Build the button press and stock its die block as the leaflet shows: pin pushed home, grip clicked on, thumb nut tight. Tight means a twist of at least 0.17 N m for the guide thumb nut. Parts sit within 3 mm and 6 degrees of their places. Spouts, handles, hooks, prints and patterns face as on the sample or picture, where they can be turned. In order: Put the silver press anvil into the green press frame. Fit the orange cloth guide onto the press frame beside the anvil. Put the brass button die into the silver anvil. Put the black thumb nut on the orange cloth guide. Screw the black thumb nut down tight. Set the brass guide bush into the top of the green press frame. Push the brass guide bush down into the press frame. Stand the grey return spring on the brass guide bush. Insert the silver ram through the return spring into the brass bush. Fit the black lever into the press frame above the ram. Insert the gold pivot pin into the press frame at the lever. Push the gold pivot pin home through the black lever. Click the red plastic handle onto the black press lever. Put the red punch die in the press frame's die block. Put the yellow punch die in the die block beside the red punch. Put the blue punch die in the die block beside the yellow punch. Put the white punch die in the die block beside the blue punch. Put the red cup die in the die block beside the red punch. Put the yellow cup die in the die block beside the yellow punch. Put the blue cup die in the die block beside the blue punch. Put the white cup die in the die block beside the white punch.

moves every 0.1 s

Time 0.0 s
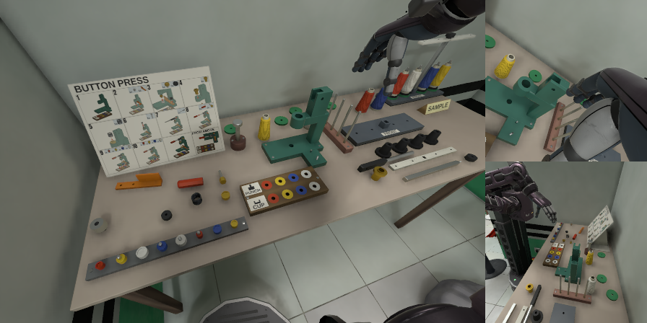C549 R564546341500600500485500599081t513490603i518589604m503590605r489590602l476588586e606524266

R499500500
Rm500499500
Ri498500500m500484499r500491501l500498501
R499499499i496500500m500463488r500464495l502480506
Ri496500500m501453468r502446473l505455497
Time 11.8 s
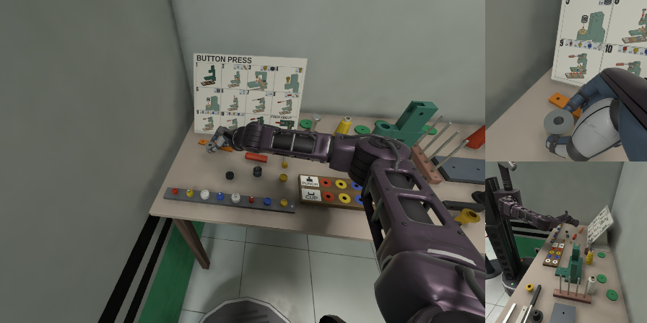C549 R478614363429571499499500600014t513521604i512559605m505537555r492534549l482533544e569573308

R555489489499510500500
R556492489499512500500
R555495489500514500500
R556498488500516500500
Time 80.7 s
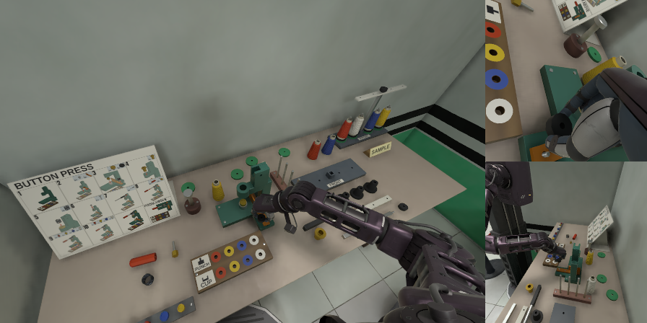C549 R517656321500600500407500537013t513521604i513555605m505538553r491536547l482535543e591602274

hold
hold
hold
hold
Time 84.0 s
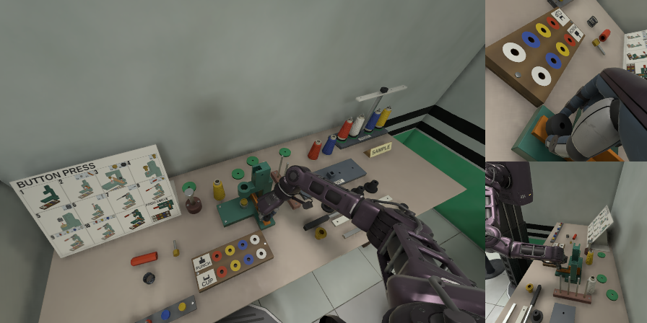C549 R523665326499600501408500460013t513521604i513555605m505538553r491536547l482535543e580602286

R498506499
R499506500
R500505499
R499503499
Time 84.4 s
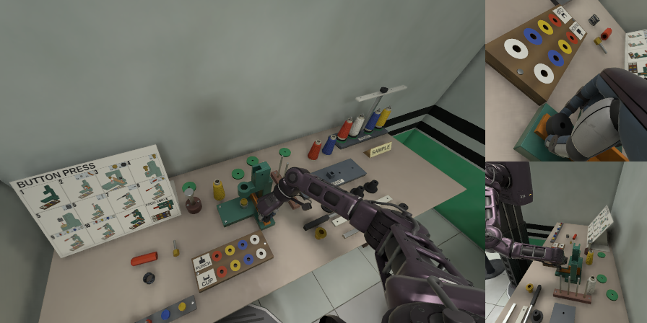C548 R523667326499600501408500460013t513521604i513555605m505538553r491536547l482535543e580603286

R499499500
R499499500
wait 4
R499500499t500506499i501495499
Rt500501500i500499500
Rt500498500i500502500
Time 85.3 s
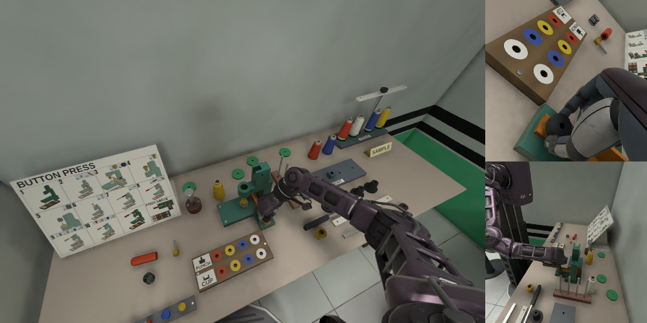C549 R523666326499600501408500460014t513520605i513555605m505538553r491536547l482535543e580603286

Rt500497500i500504500
Rt500494500i500508500m500500501r500500501l500500501
Rt500487500i500514500m500499504r500500503l500500502
Rt500490500m500498506r500499503l500499502
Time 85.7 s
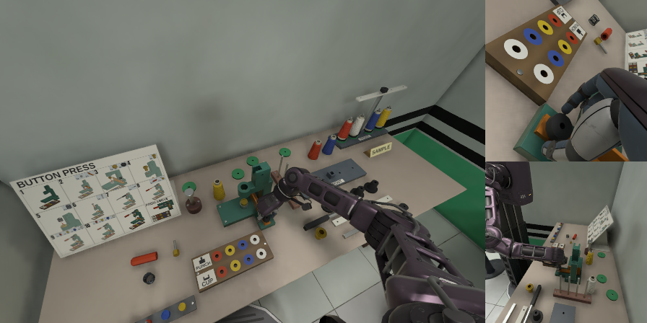C549 R523667326499600501408500460028t513511605i513566605m505537555r491535549l481535544e580603286

Rm500499506r500499506l501498505
Rm500500505l500499503
Rr500500503l500500503
R501500500m500500502r500500502l500500501
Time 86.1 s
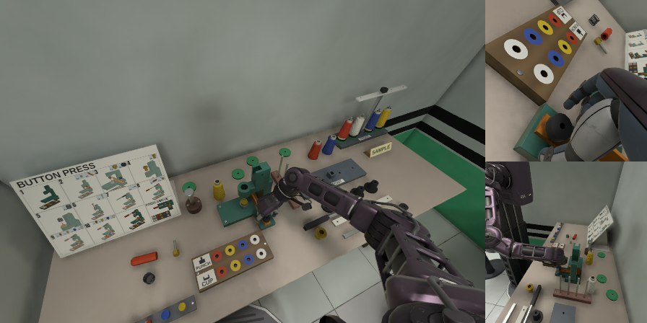C549 R523667326499600501408500460034t513508604i513571605m505536561r491534554l481533548e580603286

R506502502l501500501
R510503506m500500501l501500501
R509502510
R506500512l500500501
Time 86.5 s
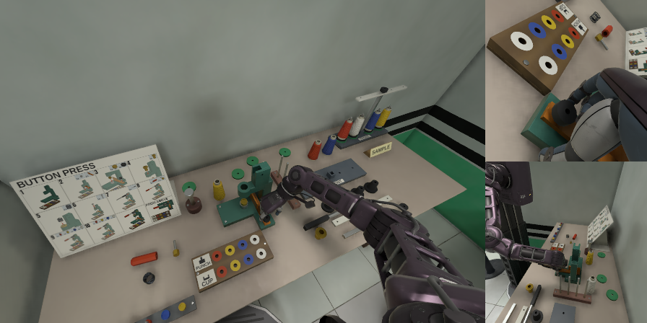C549 R526668329499600501408499460035t513507604i513573605m505536562r491534555l482533549e579603287

R505499511t499501500
R507499510i499497500
R510499507i499495500
R511499503i500493500e505494502
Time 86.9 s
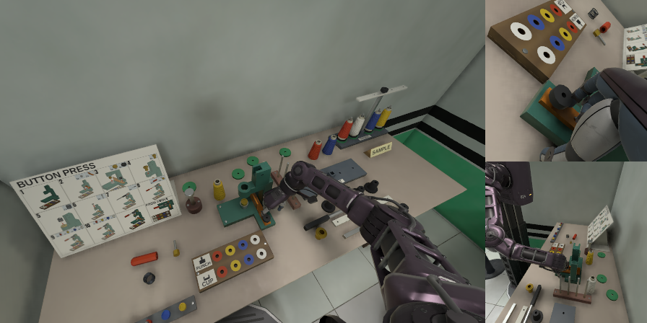C549 R529667332499600501408500461035t512508604i511575605m505536562r491534555l482533550e578602288

R512500498e509492500
R512500493i502492501e511493497
R510500488i503493501
R506501483i503495501
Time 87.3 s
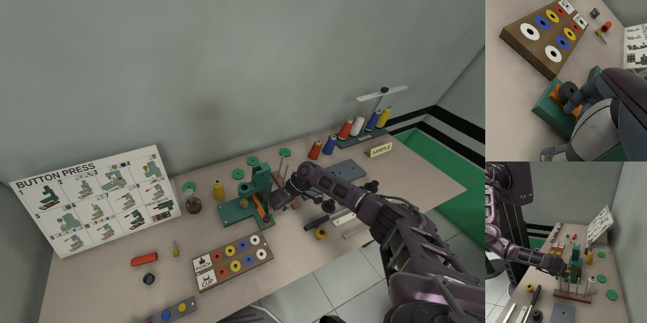C549 R533667331499600502408500461030t512508604i512565605m505536562r491534555l482533550e581599287

R500501483i503500500
R495501485i502503500
R491501488i501506500
R488501491i500508500
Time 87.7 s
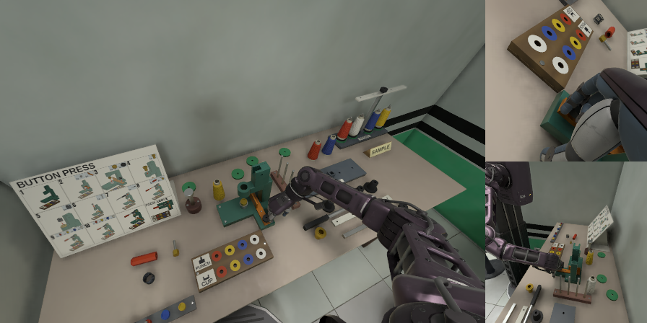C549 R532667326499600501408500460029t512509604i515563605m505536562r491534555l482533550e584600285

R486501496i499510500
R486500500i499510500
R487500505i499509500
R488500510i499507500
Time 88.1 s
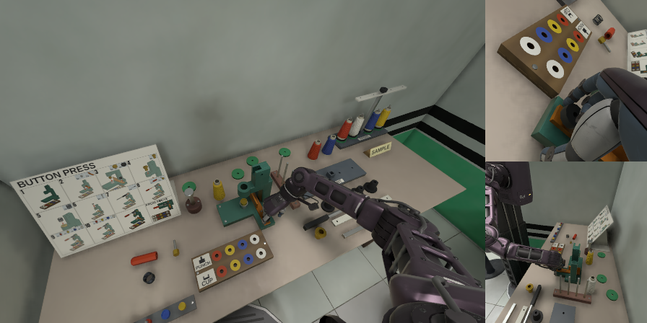C548 R527667327499600501408500460034t512509604i515574605m505536562r491534555l482533550e582601287

R493500512i498503500
R498499511i498500500
R502499509i498497500
R506499508i499495500
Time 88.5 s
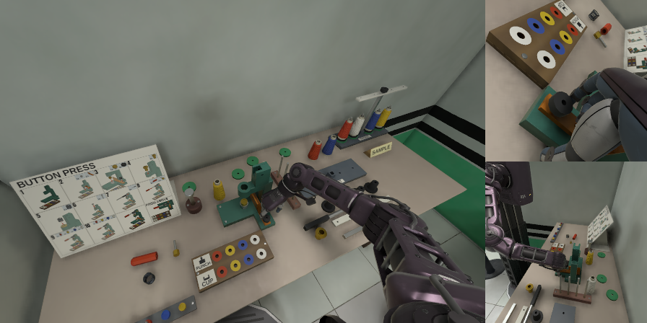C549 R527667331499600501408500460036t512508604i513576605m505536562r491534555l482533550e579601289

R509500506i500494500
R511500503i500493500
R512500498i501492500
R512500493i502492500
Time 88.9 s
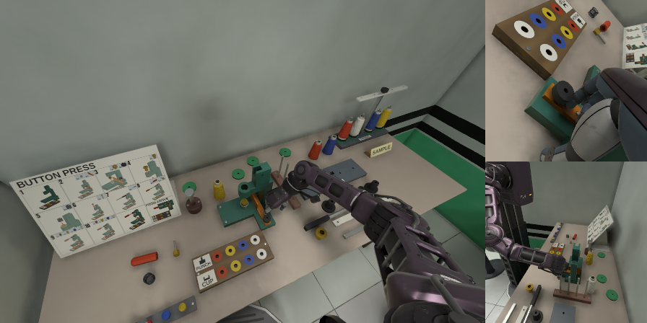C549 R531667332499600502408500461033t512508604i510571605m505536562r491534555l482533550e580600288

R509500488i503493500
R505500484
R500500484i502501501
R495501486i502505501
